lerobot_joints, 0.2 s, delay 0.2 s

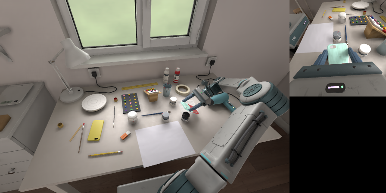R joints 65 57 38 79 12 89 51, 495 -232 845, -6 83 -55, 100 7 0, 69. Torso joints 403. Base. Head -11 42. Camera 5 134 1421, 72 -14 -67, -20 -98 0
{"j1.pos": 65.1, "j2.pos": 57.4, "j3.pos": 38.2, "j4.pos": 78.6, "j5.pos": 11.9, "j6.pos": 88.6, "j7.pos": 50.7, "grip.pos": 63, "t1.pos": 403.3, "forward.pos": 0.0, "left.pos": 0.0, "turn_left.pos": 0.0, "pan.pos": -11.3, "tilt.pos": 42.4}

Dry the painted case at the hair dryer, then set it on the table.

{"j1.pos": 66.4, "j2.pos": 56.2, "j3.pos": 38.0, "j4.pos": 80.9, "j5.pos": 13.4, "j6.pos": 85.8, "j7.pos": 51.3, "grip.pos": 59, "t1.pos": 403.3, "forward.pos": 0.0, "left.pos": 0.0, "turn_left.pos": 0.0, "pan.pos": -11.3, "tilt.pos": 42.4}
